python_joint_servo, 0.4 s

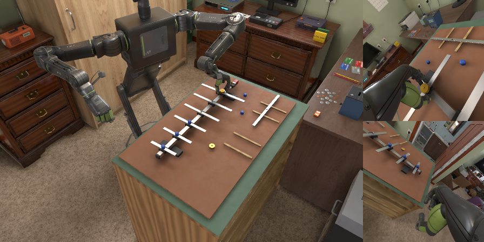R joints 88 107 -85 124 90 -56 3, 351 -421 1012, -1 0 -100, 97 26 -1, 15, tips 18 26 107, 17 68 107, 6 43 74, -10 40 66, -21 39 60. L joints 101 33 -113 111 79 -105 161, 430 210 944, 2 -1 -100, -10 -99 0, 32, tips 15 -24 124, 23 -71 126, 6 -70 126, -10 -40 66, -21 -39 59. Torso joints 434. Base. Camera 1346 -650 1926, -60 39 -70, 56 83 -3
right.servo_j([1.536, 1.861, -1.482, 2.165, 1.577, -0.971, 0.055])
right.gripper.move(0.015)
right.move_thumb(0.018, 0.026, 0.107)
right.move_index(0.017, 0.068, 0.107)
right.move_middle(0.006, 0.043, 0.074)
right.move_ring(-0.010, 0.040, 0.066)
right.move_little(-0.021, 0.039, 0.060)
left.servo_j([1.759, 0.569, -1.977, 1.940, 1.387, -1.833, 2.815])
left.gripper.move(0.032)
left.move_thumb(0.015, -0.024, 0.124)
left.move_index(0.023, -0.071, 0.126)
left.move_middle(0.006, -0.070, 0.126)
left.move_ring(-0.010, -0.040, 0.066)
left.move_little(-0.021, -0.039, 0.059)
torso.move(0.434)
base.move(0.000, 0.000, 0.000)

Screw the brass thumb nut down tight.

right.servo_j([1.538, 1.862, -1.480, 2.165, 1.579, -0.973, 0.055])
right.move_thumb(0.017, 0.025, 0.107)
right.move_ring(-0.010, 0.040, 0.065)
left.servo_j([1.760, 0.565, -1.975, 1.922, 1.409, -1.841, 2.826])
left.gripper.move(0.029)
left.move_thumb(0.015, -0.026, 0.124)
left.move_index(0.023, -0.067, 0.126)
left.move_middle(0.006, -0.068, 0.125)
